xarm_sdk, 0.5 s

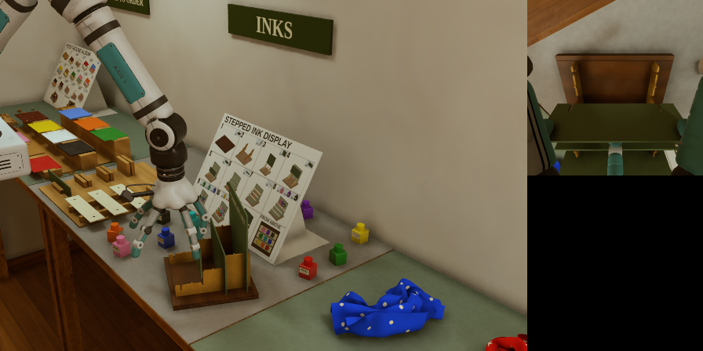R 399 -354 982, 4 -1 -100, 96 27 4, 152, tips 0 -119 127, 110 -36 130, 53 74 146, -25 35 148, -86 -28 145. Base. Camera -112 -1412 1617, 53 75 -38, 82 -57 0
arm.set_servo_cartesian([398.8, -353.8, 982.4, 177.7, 1.2, 105.5])
arm.set_gripper_position(819)
arm.move_thumb(0.0, -118.6, 127.1)
arm.move_index(110.0, -35.5, 130.4)
arm.move_middle(53.2, 73.5, 145.6)
arm.move_ring(-25.1, 35.3, 147.7)
arm.move_little(-85.9, -27.5, 145.4)
base.move(0.0, 0.0, 0.0)

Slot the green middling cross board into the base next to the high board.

arm.set_servo_cartesian([401.8, -355.1, 950.8, 177.7, 1.3, 105.5])
arm.set_gripper_position(738)
arm.move_thumb(0.0, -118.4, 126.3)
arm.move_index(111.7, -36.2, 128.8)
arm.move_middle(49.9, 80.5, 143.7)
arm.move_ring(-16.7, 22.7, 143.7)
arm.move_little(-91.3, -22.8, 143.5)
base.move(0.0, 0.1, 0.0)
